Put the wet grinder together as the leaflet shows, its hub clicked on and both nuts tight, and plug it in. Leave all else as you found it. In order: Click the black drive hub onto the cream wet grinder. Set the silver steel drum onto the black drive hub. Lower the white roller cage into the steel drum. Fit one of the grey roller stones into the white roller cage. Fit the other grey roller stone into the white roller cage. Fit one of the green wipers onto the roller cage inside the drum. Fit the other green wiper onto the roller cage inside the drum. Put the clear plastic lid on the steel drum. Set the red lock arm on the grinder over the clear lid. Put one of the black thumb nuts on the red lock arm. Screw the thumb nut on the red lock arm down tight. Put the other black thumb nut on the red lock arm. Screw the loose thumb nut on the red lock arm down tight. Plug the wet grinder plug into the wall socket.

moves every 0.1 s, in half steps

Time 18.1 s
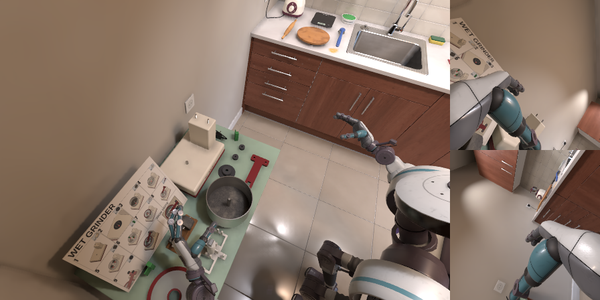C554 R657712443402487513513498599119t521486652i530630654m506630655e769753322 L482707323534488593588541474119t521513652i530370654m506370654e567771200

hold
R500498500 L500496500
R500490500e500494500 L500488500e506500515
R500480500e497486501 L500480500e511498525
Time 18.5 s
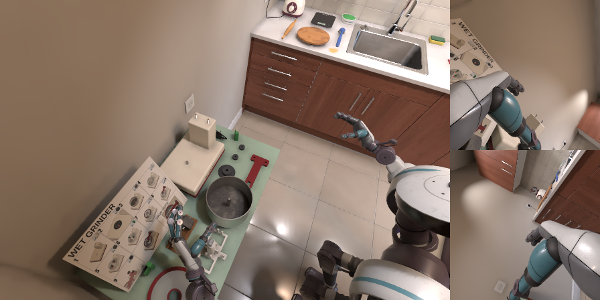C554 R657711443402487513513498599119t521486652i530630654m506630655e769753322 L482706323534488593588540474119t521513652i530370654m506370654e567771201

R500470500e497480501 L500470500e511488525
R500464500e496476501 L500464500e509478522
R500454500e491474501 L500454500e506470519
R500448500e487478502 L500448500e503466516
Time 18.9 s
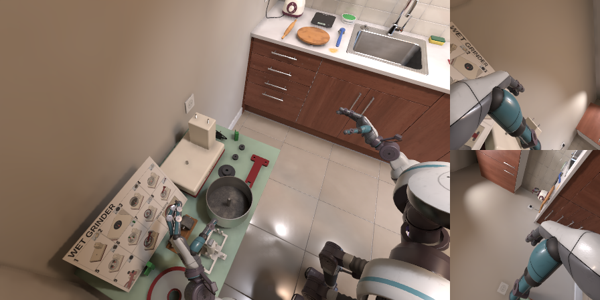C554 R657702443402487512513498599119t521486652i530630654m506630655e768749322 L482696323534487593588541474119t521513652i530370654m506370654e569766206

R500448500e487478502 L500448500e500464513
R502450501e489476502 L500450500e501464511
R500454500502500501500e491472501 L500454500e502464511
R500456500e494470500 L500456500e502464511
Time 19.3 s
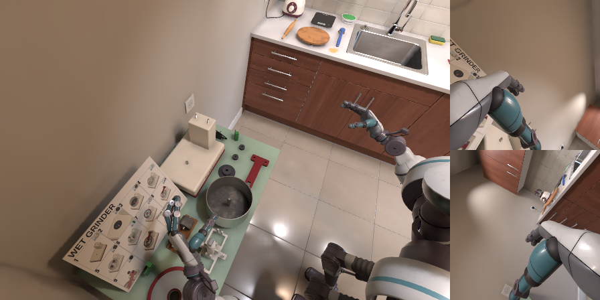C554 R657692443402487512513498599119t521486652i530630654m506630655e765743323 L482687323534488593588541474119t521513652i530370654m506370654e569759208

R500456500e493470502 L500456500502500501500e503464510
R500456500e493472502 L500454500e501462509
R500458500e493470502 L500458500e503462510
R500456500e493470502 L500456500e503462510
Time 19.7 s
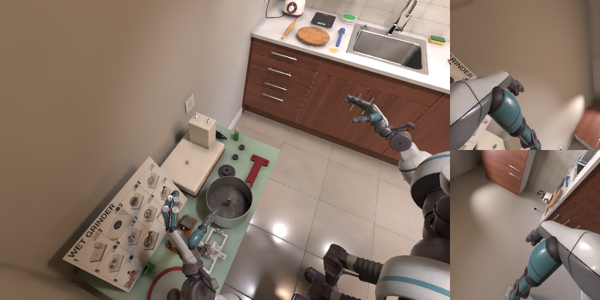C554 R657682443402487512513497599119t521486652i530630654m506630655e764737324 L482676323534487593587541474119t521513652i530370654m506370654e569751210

R500456500e493468502 L500456500e503462510
R500454500e493468502 L500452500499500502500e501460509
R500458500e494466500 L500456500e503460510
R500456500e494466500 L500454500e505458510
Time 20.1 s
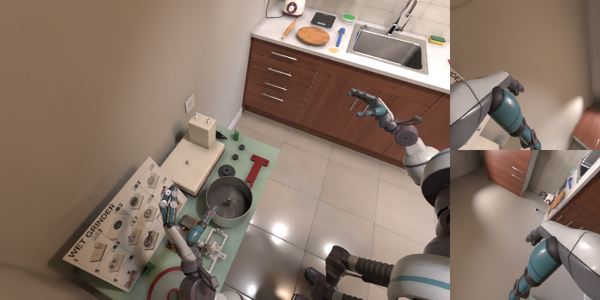C554 R657673443402487512513497599119t521486652i530630654m506630655e762730324 L482667323534487593587542474119t521513652i530370654m506370654e570742213

R502454501499500502500e494466500 L500454500e505458510
R502452501e493466502 L500452500e503456510
R500454500e493468502 L500454500e506456508
R500456500e491468501 L501456498e507456511
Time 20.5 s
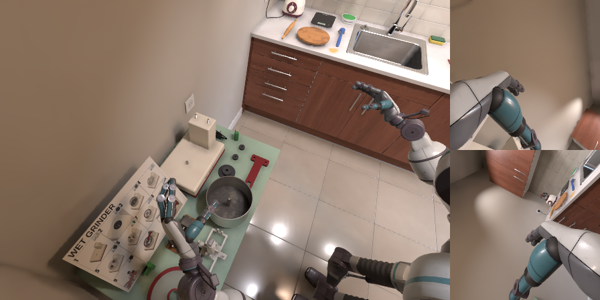C554 R657662443402486512513498599119t521486652i530630654m506630655e761723324 L482656323534487593587542474119t521513652i530370654m506370654e571733215

R500460500e492468499 L501458498e509456511
R500458500e492468499 L500458500e509456511
R501456498e492468499 L500456500e507454511
R500458500e490470499 L500458500e509454511
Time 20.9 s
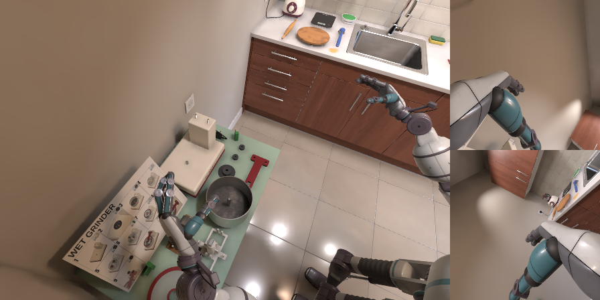C554 R657653443402486512513498599119t521486652i530630654m506630655e759716324 L482647323534487593587542474119t521513652i530370654m506370654e572724218

R500460500e489472501 L500458500e511454512
R502464501e490472499 L500466500e513456513
R502474501e491474495 L500478500e517458512
R500484500499500497500e492478493 L500488500498500499500e519466513
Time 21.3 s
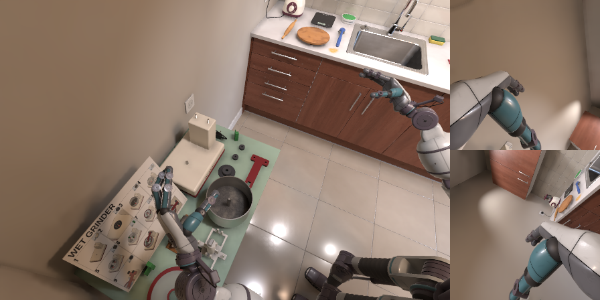C554 R657646443402485512513498599119t521486652i530630654m506630655e757711324 L482640323534487593587542474119t521513652i530370654m506370654e575715221

Re495488496 L499500502e514482509
R500504500499500497500 L499510502499500497500e508496503
Le501502498
hold
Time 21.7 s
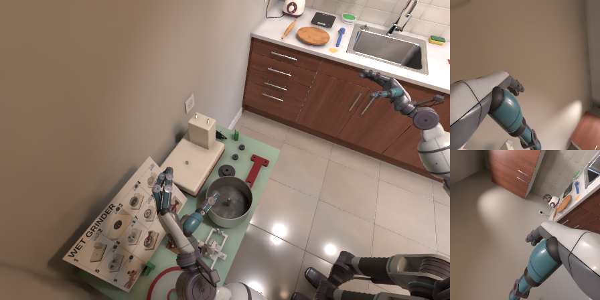C554 R657647443402487512513499599119t521486652i530630654m506630655e756709323 L482642323534487593588540474119t521514652i530370654m506370654e578713222

R500494500
L500496500
B502499501
B508495506
B518490514
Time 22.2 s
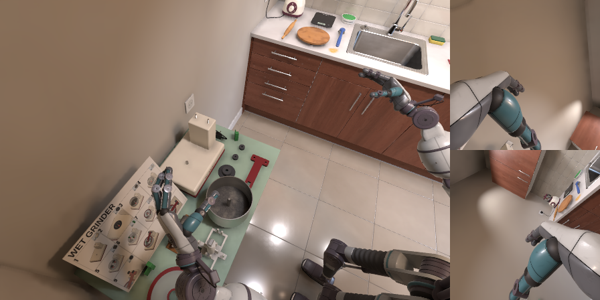C554 R656647444402487512512498599119t521486652i530630654m506630655e756709325 L482642322533487593588541474119t521514652i530370654m506370654e577712223

B529483522
R494504511 L494502511498500499500 B539478529
B547473535
B553471540
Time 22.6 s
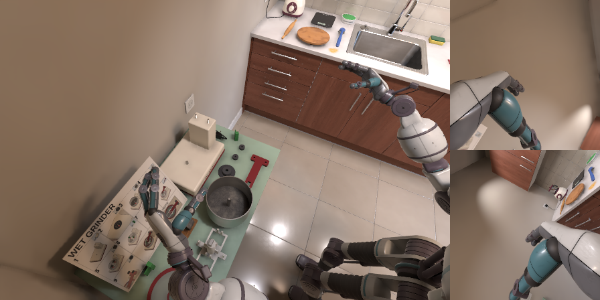C554 R635647459401487504504498600119t521486652i530630654m506630655e744709348 L472642324525488596590540481119t521514652i530370654m506370654e575712232

B557469542
B558468543
B557468543
B554470541
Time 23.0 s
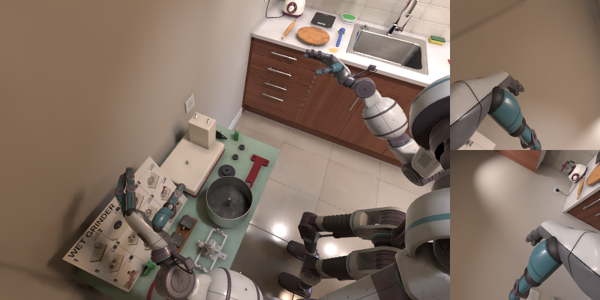C554 R601647480401487491491498600119t521486652i530630654m506630655e724709383 L456642325513488598591540493119t521514652i530370654m506370654e570712246

B549473537
B542477532
B534482526
B524487518
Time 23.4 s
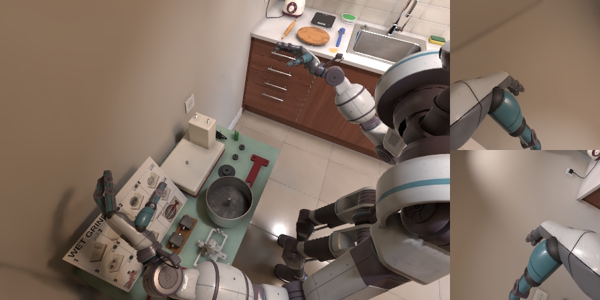C554 R572647492403487481482499598119t521486652i530630654m506630655e705709408 L443642324503488599592540502119t521514652i530370654m506370654e565712256

B512493509
hold
hold
hold
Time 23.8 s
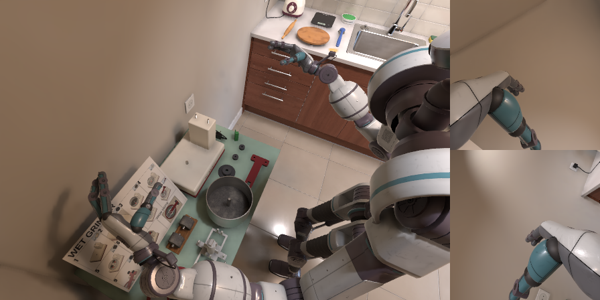C554 R569647493403487480480498598119t521486652i530630654m506630655e701709411 L442642323502488599591540503119t521514652i530370654m506370654e564712258

hold
hold
hold
hold
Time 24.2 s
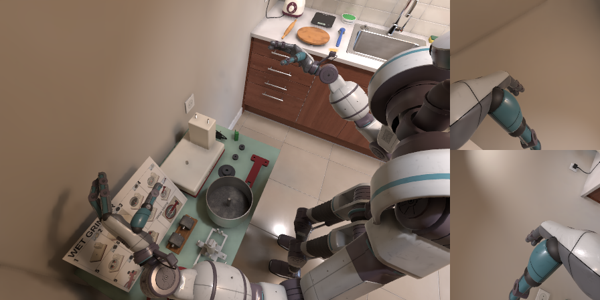C554 R568647493403487480480498598119t521486652i530630654m506630655e701709411 L441642324502488599591540503119t521514652i530370654m506370654e564712258

hold
hold
hold
hold
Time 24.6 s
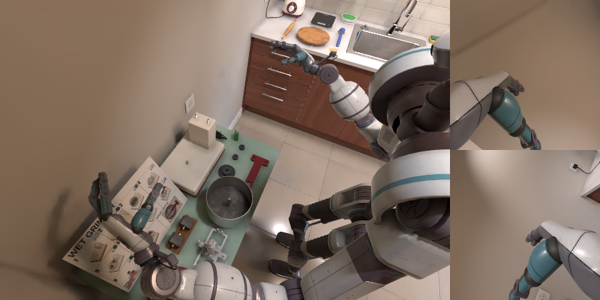C554 R569647493403487480480498598119t521486652i530630654m506630655e701709411 L442642323502488599591540503119t521514652i530370654m506370654e564712258

Ri499500500m500492500
Ri496500500m500468494
Ri493500499m501438471
Ri493500499m502435445 L500500500
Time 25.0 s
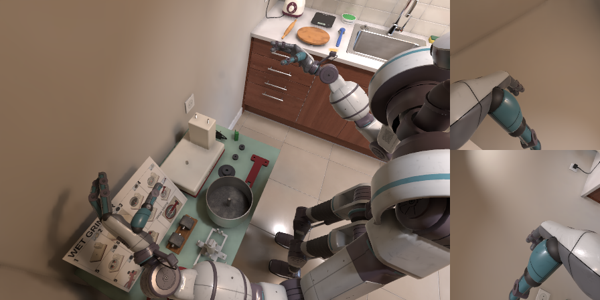C554 R568647493403487480480498598105t521486652i526629653m506596647e701709411 L442642323502488599591540503119t521514652i530370654m506370654e564712258

Rm502459451
hold
Rm501497491
R500500500m501499493
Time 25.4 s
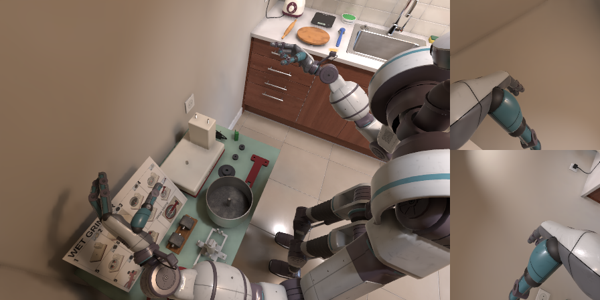C554 R568647493403487480480498598085t521486652i522629653m508555598e701709411 L442642323502488599591540503119t521514652i530370654m506370654e564712258

hold
R499502497t500502501i500491502
R490516486503498497500t500505501i500488502
R482534473505494491500t500508501i500486501
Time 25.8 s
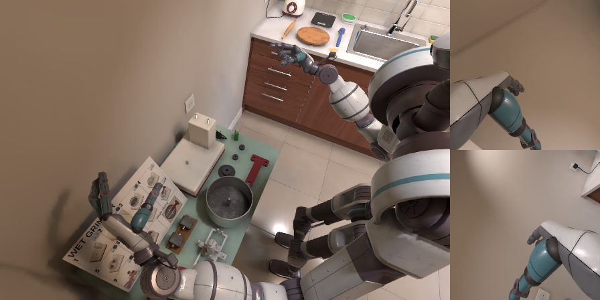C554 R568648492403488479480498598080t522488652i522622654m509554593e702709411 L442642323502488599591540503119t521514652i530370654m506370654e564712258

R473552457507492486500t500510501i500488500
R467564449510490482500t500512501i500489500
R462570443513488481500i500490500
R461572440514486477500i500489500
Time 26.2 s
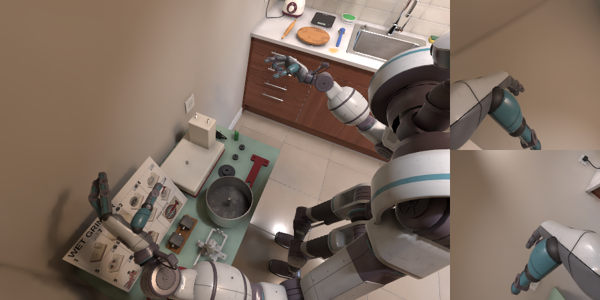C554 R561661481404501473473494596058t522502655i522607654m509554593e706706410 L442642323502488599591540503119t521514652i530370654m506370654e564712258

R460574438515484475500t500502498i500489500
R460574438515484475500t500504499i500495500
R459576440515484474500t500508499i500495500
R459574440515484474500t500510500
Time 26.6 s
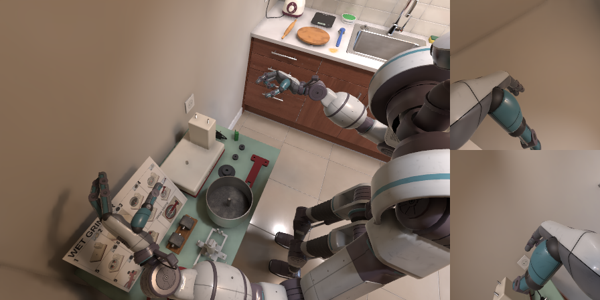C554 R552678468409521464461489591049t522506653i522598654m509554593e708705413 L442642323502488599591540503119t521514652i530370654m506370654e564712258

R457574439515484474500t500511500
R457574439516484472500t500505500i499500500
R457572439516484472500t500508500i501491499m500500499
R457572439516484472500t499500500i499500500m499500500
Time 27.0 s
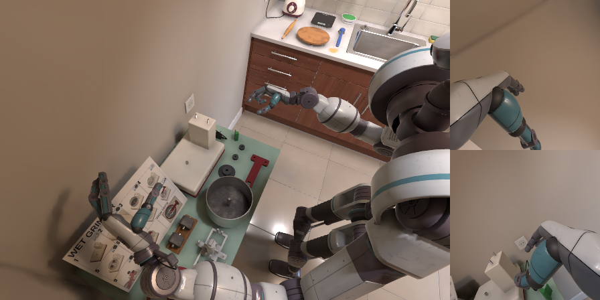C554 R544695454420542457448488585038t522516653i522594654m509554593e703707415 L442642323502488599591540503119t521514652i530370654m506370654e564712258

R457572439516484472500t500503500i500501500
R457572439516484472500t500502500m500500501
R457572439515484474500t500503500
R458574437515484474500
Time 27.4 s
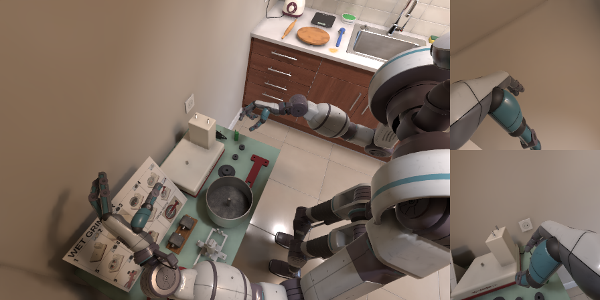C554 R536709442433559455438489578035t521519653i522595654m508554593e694711417 L442642323502488599591540503119t521514652i530370654m506370654e564712258

R458574437515484474500
R456574436515484475500
R456572436514486477500
R456574438514486477500
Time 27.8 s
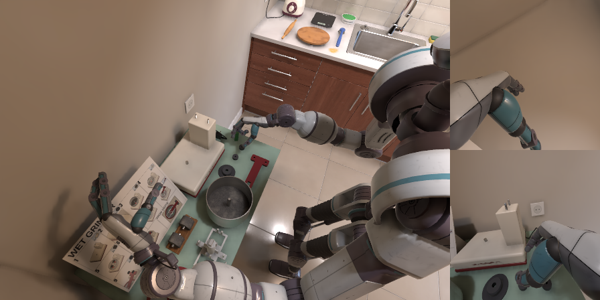C554 R527728427453576456427494568034t521520653i522595654m509554593e683716417 L442642323502488599591540503119t521514652i530370654m506370654e564712258

R460566444512488479500
R466558450510490482500
R474546459508492488500
R479536468506494489500
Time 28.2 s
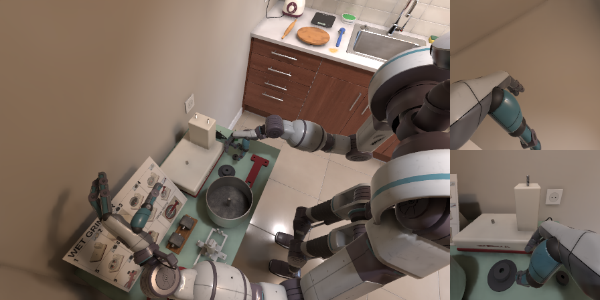C554 R520741416466585459421498562034t521520653i522595654m509554593e672719415 L442642323502488599591540503119t521514652i530370654m506370654e564712258

R486524478
R491514489503498497500
R496508494
hold
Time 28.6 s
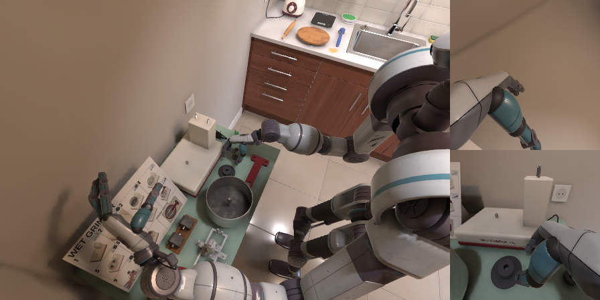C554 R518745413470587460420500560034t521520653i522595654m509554593e668720414 L442642323502488599591540503119t521514652i530370654m506370654e564712258

hold
hold
R500500481
R499500466
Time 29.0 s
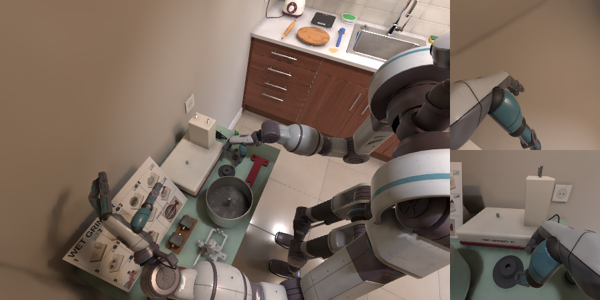C554 R518745410470587460420500560034t521520653i522595654m509554593e668721412 L442642323502488599591540503119t521514652i530370654m506370654e564712258

R499500466
R499498478
hold
R501500498
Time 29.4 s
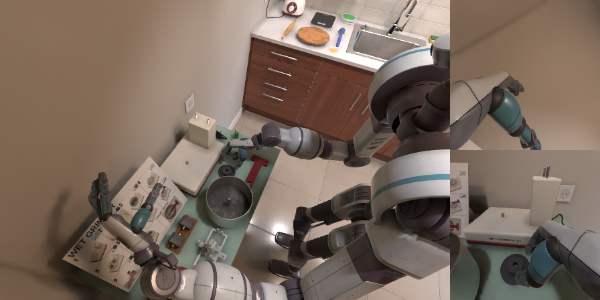C554 R517744406470587460420500560034t521520653i522595654m509554593e668721409 L442642323502488599591540503119t521514652i530370654m506370654e564712258

hold
hold
hold
R499504497
R495508496
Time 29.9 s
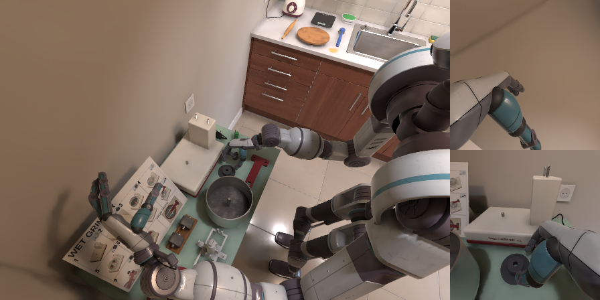C554 R517745406470587460420500560034t521520653i522595654m509554593e668721408 L442642323502488599591540503119t521514652i530370654m506370654e564712258

R494510494
R494508494
R496508494
R496508494
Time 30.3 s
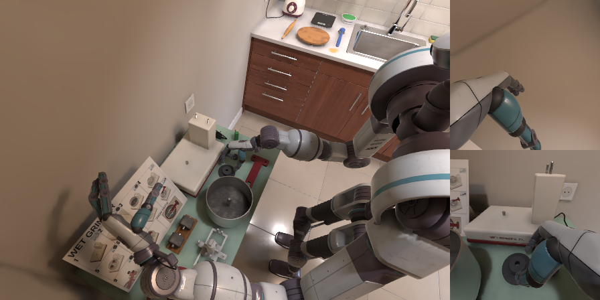C554 R516747405470587460420500560034t521520653i522595654m509554593e667722407 L442642323502488599591540503119t521514652i530370654m506370654e564712258

R496508494
R494508494
R494508494
R494510494
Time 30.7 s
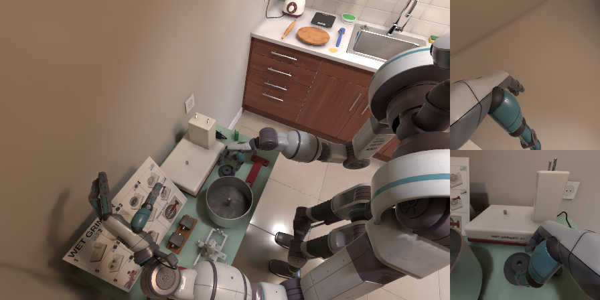C554 R515749403470587460420500560034t521520653i522595654m509554593e666722406 L442642323502488599591540503119t521514652i530370654m506370654e564712258

R496510494
R496510494
R496508494e496500505
R496508494e498498512
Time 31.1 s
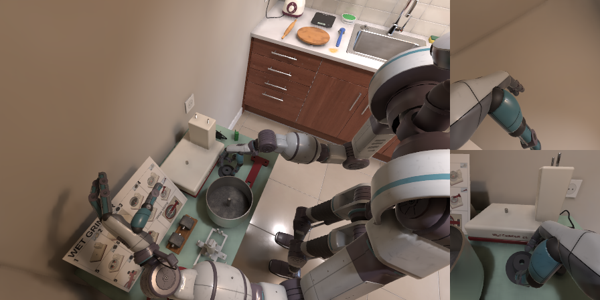C554 R514751402470587460420500560034t521520653i522595654m509554593e665722406 L442642323502488599591540503119t521514652i530370654m506370654e564712258

R496508494e498498512
R496508494e495498513
R496510494e497498516
R495508496e497498516
